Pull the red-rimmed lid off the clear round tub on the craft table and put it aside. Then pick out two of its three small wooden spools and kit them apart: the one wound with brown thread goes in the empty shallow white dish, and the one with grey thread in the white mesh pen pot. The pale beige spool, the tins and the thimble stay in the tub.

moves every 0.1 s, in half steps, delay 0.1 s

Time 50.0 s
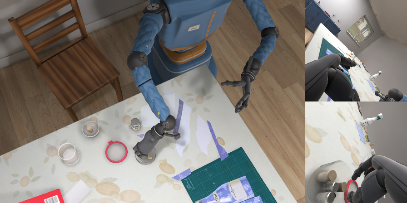C565 R475894370452587515455490411015t517525624i525568625m506544575r487540566e473825450 L580862425409500458458500591096t517521617i530389621m506384619r481384616e648887532

R496516504500496500500 Li500496497
R497514504 Li500496497
R500512504 Li500496497
R502512504 Li500496497
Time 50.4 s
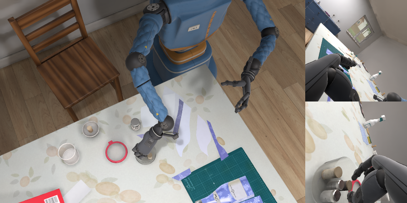C565 R474899370452587514457491410015t517525624i525568625m506544575r487540566e472827450 L580862425409500458458500591096t517521617i530389621m506384619r481384616e648887532

R502508504 Li500496497
Li500496497
Li500496497
Li500496497
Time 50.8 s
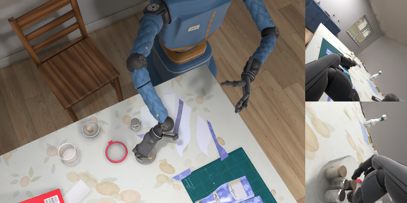C565 R474901370452587514457491410015t517525624i525568625m506544575r487540566e473827450 L580862425409500458458500591096t517521617i530389621m506384619r481384616e648887532

R499496503 Li500496497
Rt500504500i500494500 Li500496497
Ri499493500 Li500496497
Rt499504500i499493499 Li500497497
Rt500501500i500497499 Li500497497
Rt501505499i500494498m500500499r500500499 Li500497497
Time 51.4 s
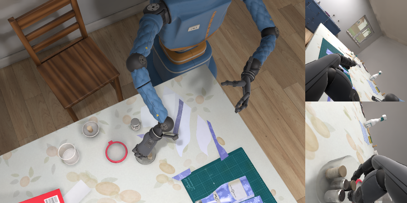C565 R474901370452587514457491410010t516527624i525563625m506544575r487540566e473827450 L580862425409500458458500591096t517521617i530389621m506384619r481384616e648887533

Rt501507498i499493498m500500497r500500497 Li500496497
Rt501508498i499492498 Li500496497
Rt501505499i499494499m500500497r500500497 Li500496497
R502490504t502504499i500495499m500500497r500500497 Li500496497
